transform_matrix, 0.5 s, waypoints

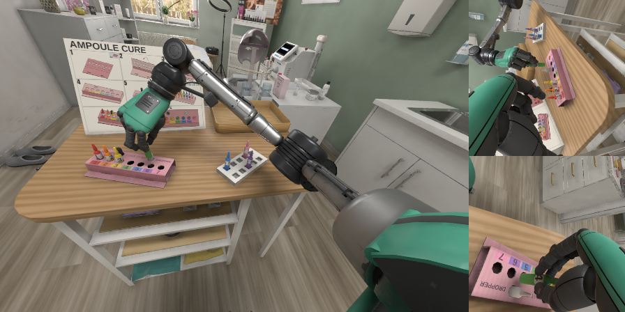R 577 -38 926, 34 18 -92, -62 78 -8, 8, tips 15 36 124, 24 57 126, 6 60 125, -10 43 56, -22 41 51. L 540 314 1008, 59 -20 -78, 32 95 -1, 61, tips 15 5 124, 15 -99 126, 6 -44 74, -10 -40 66, -21 -39 60. Base. Head -30 28. Camera 188 -45 1199, 63 -44 -65, -48 -87 12
right matrix: -0.707 -0.619 0.342 0.577 -0.598 0.781 0.177 -0.038 -0.377 -0.079 -0.923 0.926; gripper: 0.008; thumb: 0.015 0.036 0.124; index: 0.024 0.057 0.126; middle: 0.006 0.060 0.125; ring: -0.010 0.043 0.056; little: -0.022 0.041 0.051
left matrix: -0.740 0.319 0.592 0.540 0.245 0.948 -0.205 0.314 -0.627 -0.007 -0.779 1.008; gripper: 0.061; thumb: 0.015 0.005 0.124; index: 0.015 -0.099 0.126; middle: 0.006 -0.044 0.074; ring: -0.010 -0.040 0.066; little: -0.021 -0.039 0.060
base: 0.000 0.000 0.000
head: -0.520 0.490

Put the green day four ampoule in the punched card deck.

right matrix: -0.668 -0.671 0.323 0.604 -0.642 0.739 0.207 0.010 -0.377 -0.069 -0.923 0.910; gripper: 0.000; thumb: 0.016 0.046 0.121; index: 0.023 0.051 0.124; middle: 0.006 0.054 0.123; little: -0.021 0.041 0.051
left matrix: -0.740 0.320 0.592 0.540 0.244 0.948 -0.206 0.314 -0.627 -0.008 -0.779 1.008; thumb: 0.015 0.006 0.124; index: 0.015 -0.099 0.125
